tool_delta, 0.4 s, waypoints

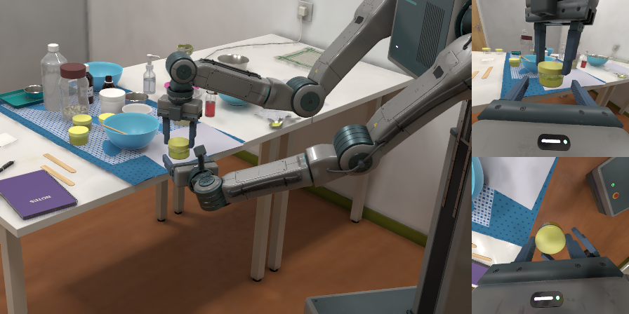R -106 755 1628, 0 100 0, 97 0 -25, 59. L -93 786 1594, -39 1 92, 92 0 39, 86. Camera 873, 3 44 90, 100 -6 0

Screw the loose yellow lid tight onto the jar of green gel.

R592494501515496500491 L500502458500500500500
